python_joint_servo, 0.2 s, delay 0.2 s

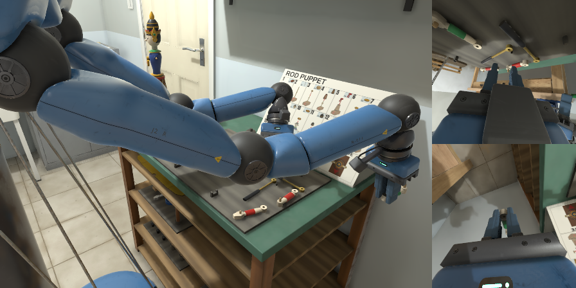R joints 5 54 52 3 -93 -13, 763 -266 96, 24 3 -97, -14 99 -1, 16. L joints -11 47 56 39 -113 80, 602 -19 70, -33 -53 -78, 84 -54 1, 28. Torso joints 543. Base. Camera 186 -659 520, 31 84 -45, 94 -34 0
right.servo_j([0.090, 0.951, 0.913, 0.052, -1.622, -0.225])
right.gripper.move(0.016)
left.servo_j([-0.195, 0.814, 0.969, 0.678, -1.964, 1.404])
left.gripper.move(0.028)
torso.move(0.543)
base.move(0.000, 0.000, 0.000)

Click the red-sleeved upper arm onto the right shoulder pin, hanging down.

right.gripper.move(0.000)
left.servo_j([-0.286, 0.909, 0.841, 0.444, -1.963, 1.177])
